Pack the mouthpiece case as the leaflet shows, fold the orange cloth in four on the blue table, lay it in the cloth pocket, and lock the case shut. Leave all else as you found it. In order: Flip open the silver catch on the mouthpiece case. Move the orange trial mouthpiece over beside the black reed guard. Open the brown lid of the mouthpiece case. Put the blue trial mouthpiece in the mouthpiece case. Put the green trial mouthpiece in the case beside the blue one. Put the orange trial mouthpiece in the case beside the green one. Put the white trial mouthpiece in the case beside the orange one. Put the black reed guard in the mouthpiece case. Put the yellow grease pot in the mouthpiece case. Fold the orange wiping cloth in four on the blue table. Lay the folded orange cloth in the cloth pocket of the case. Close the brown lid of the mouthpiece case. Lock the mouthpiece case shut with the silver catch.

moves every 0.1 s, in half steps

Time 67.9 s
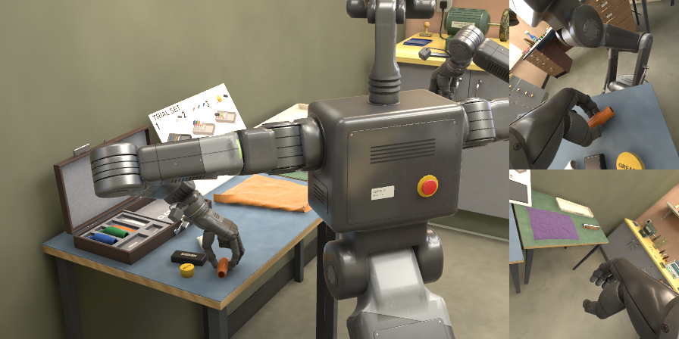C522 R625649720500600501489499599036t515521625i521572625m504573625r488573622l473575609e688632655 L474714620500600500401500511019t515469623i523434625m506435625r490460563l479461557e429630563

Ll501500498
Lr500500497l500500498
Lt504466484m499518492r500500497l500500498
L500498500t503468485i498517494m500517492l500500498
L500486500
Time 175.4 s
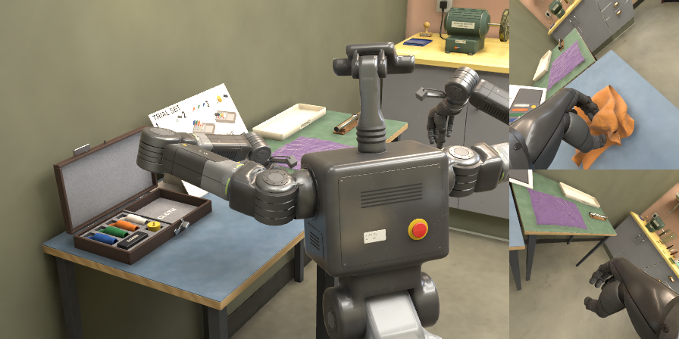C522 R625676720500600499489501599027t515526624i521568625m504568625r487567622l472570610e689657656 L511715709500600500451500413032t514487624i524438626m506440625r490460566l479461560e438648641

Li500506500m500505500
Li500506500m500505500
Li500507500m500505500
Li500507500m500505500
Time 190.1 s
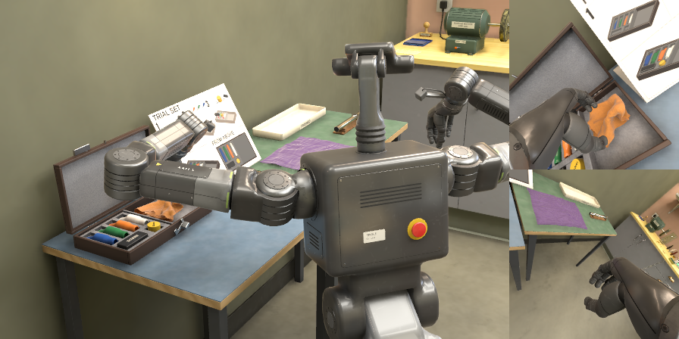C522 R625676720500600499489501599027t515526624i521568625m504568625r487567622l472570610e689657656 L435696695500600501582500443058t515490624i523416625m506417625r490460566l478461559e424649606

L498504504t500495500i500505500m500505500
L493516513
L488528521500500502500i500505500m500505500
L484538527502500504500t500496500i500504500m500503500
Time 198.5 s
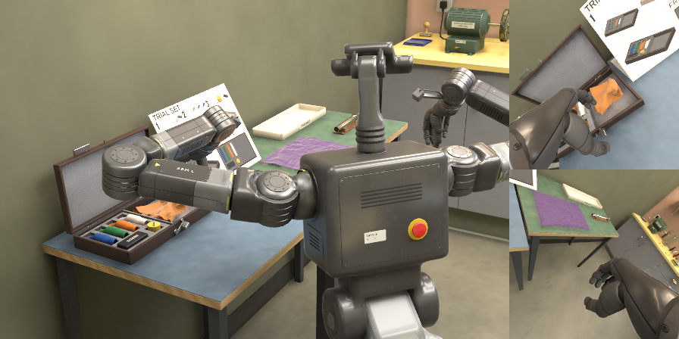C522 R620677720500600499486501599027t515526624i521568625m504568625r487567622l472570610e687657656 L452688674500600500584500446078t515500624i524407625m506407625r490460566l479461559e424646600

B465518551
B458522560
B455523565
B457522562
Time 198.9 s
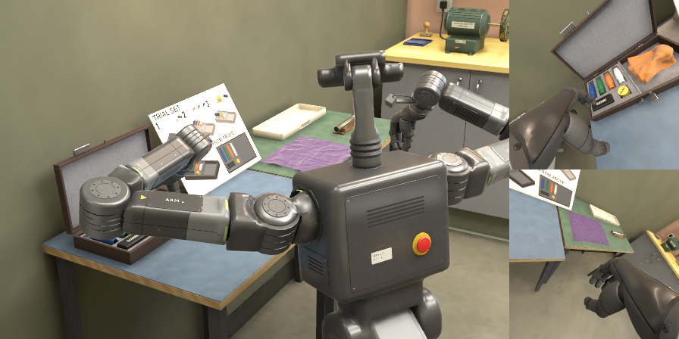C522 R594675706500600500469500595027t515526624i521568625m504568625r487567622l472570610e672657657 L436687631500600501593500462078t515500624i524407625m506407625r490460566l479461559e422646558

B463519554
B473514541
B484508524
hold
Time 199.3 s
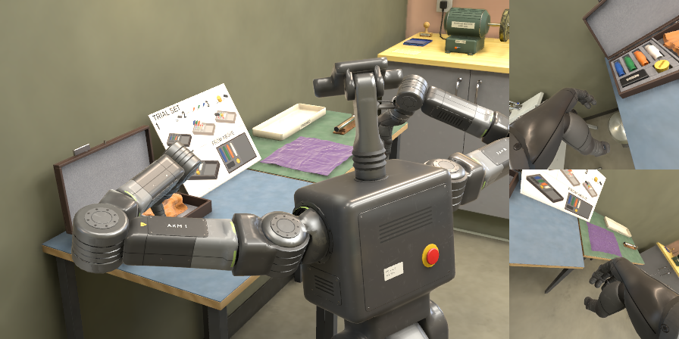C522 R580676697501600500459500591027t515526624i521568625m504568625r487567622l472570610e661657657 L431687606500600501596500472078t515500624i524407625m506407625r490460566l479461559e426646527

hold
hold
hold
hold
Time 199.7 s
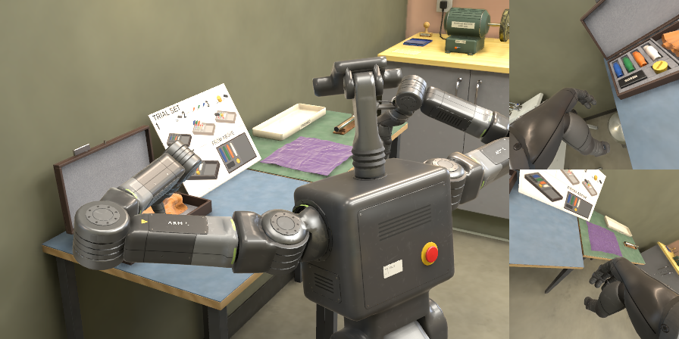C522 R581676699500600499459501591027t515526624i521568625m504568625r487567622l472570610e661657658 L431688608500600500596500472078t515500624i524407625m506407625r490460566l479461559e426646527

hold
hold
hold
L495488516500504502500t500496500i500502500m500502500
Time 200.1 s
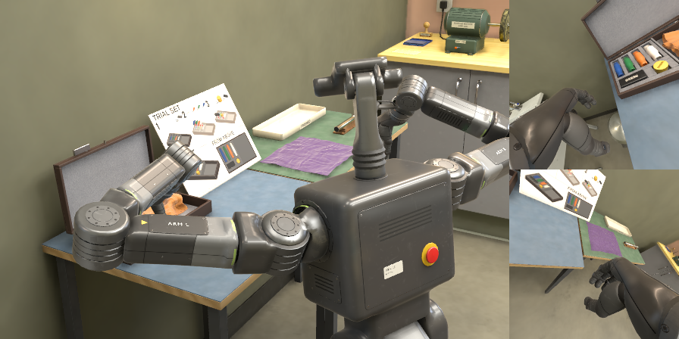C522 R581676698500600500459501591027t515526624i521568625m504568625r487567622l472570610e661657657 L431687608500600500596500472078t515500624i524407625m506407625r490460566l479461559e426646527

L489474535502506506500t500491500i500508500m500508500
L481456562505512510500t500486500i500512500m500512500
L475444580505516514500t500487500i500512500m500512500
L470438591505518514500t500499500i500502500m500504500
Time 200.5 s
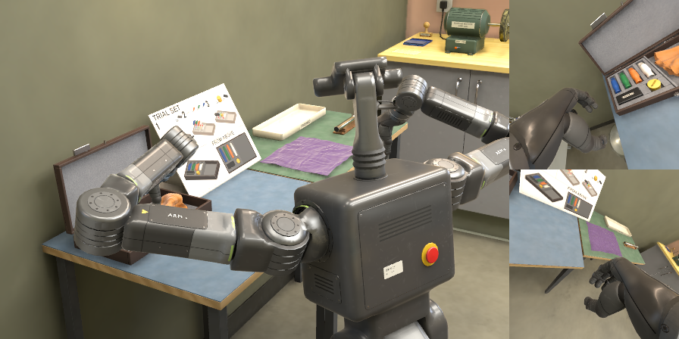C522 R581676698500600500459501591027t515526624i521568625m504568625r487567622l472570610e661657657 L427679621493600503593507464052t515486624i524420625m506419625r490460566l479461559e426643535

L466438591505516514500t500490499i499505500m500505499r500500499l500500499e505466562
L457444590507516515500t499500500i500502500m500502500r500500501l500501500e507470554
L449450587509518515500t500496500i500505500m500505500
L439458585511518513500t501493500i500505500m500504500r499500500l501500500
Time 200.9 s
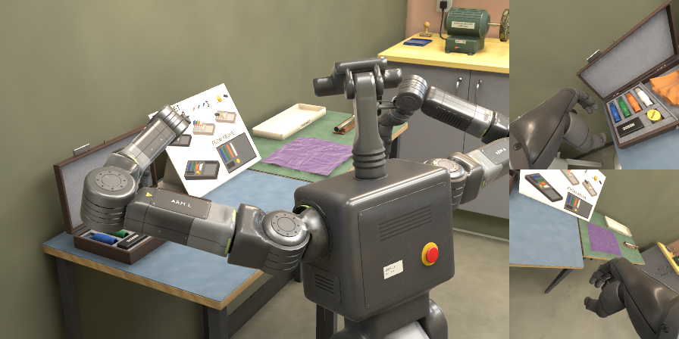C522 R581676699500600500459501591027t515526624i521568625m504568625r487567622l472570610e661657657 L418668639485598508587517454046t515484624i524423626m506423625r490460566l479462559e427637546

L431462582511518513500t502477495i499512498m500511497r500500497l500499498
L425466581509518515500t500499500i500502500m500501500r499500500l500499500e506496542
L425466581509518515500i500498500r500500501l500500501e508494542
L427466580511518513500
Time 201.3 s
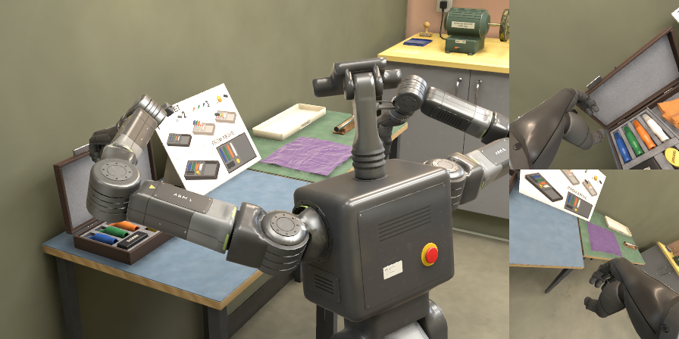C522 R581676699500600500459501591027t515526624i521568625m504568625r487567622l472570610e661657657 L404662656478596516579527445038t515478624i523426625m506426625r490460566l479461559e428636555

L427464580511518513500
L427466580511518513500
L430470576511516513500
L441474561509514511500e517502553
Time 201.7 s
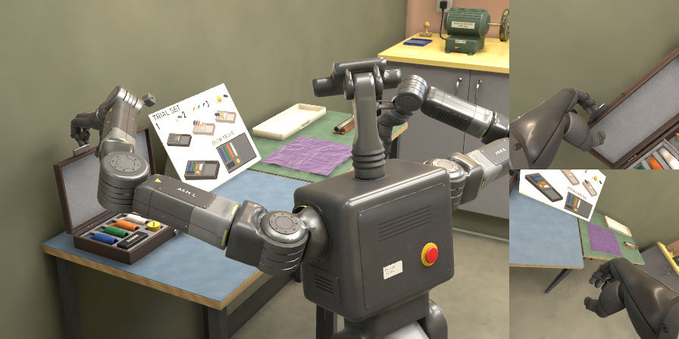C522 R581676699500600500459501591027t515526624i521568625m504568625r487567622l472570610e661657657 L390655673473593525569537438041t515481624i523425625m506425625r490460566l479461560e430637567

L458480544507510509500
L478488520
L490498505
L498498498
